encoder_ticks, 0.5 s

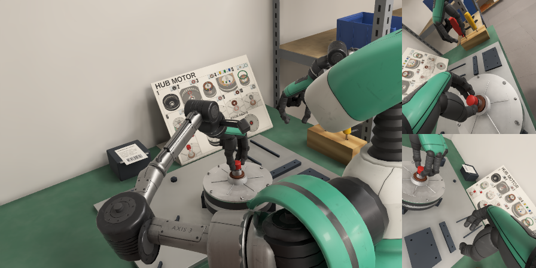R joints 84 72 -59 113 89 -72 6, 494 -239 202, 0 -1 -100, 82 57 -1, 34, tips 15 22 124, 24 71 126, 6 71 125, -10 40 66, -21 39 59. L joints 88 38 -71 105 90 -68 -6, 475 3 162, 0 0 -100, -33 94 0, 18, tips 16 -30 125, 24 -63 125, 6 -62 126, -10 -42 56, -22 -42 51. Torso joints 238. Base. Camera -269 554 742, 76 -46 -46, -56 -83 -9
3003,2865,1378,3338,3063,1230,2119,34,15,22,124,24,71,126,6,71,125,-10,40,66,-21,39,59,3050,2484,1244,3239,3073,1274,1975,18,16,-30,125,24,-63,125,6,-62,126,-10,-42,56,-22,-42,51,238,0,0,2048

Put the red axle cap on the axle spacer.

3003,2865,1378,3338,3063,1230,2119,34,15,22,124,24,70,126,6,71,125,-10,40,65,-21,39,59,3062,2480,1254,3235,3084,1259,1978,33,15,-21,124,24,-72,125,6,-71,125,-10,-40,58,-22,-41,53,238,0,0,2048
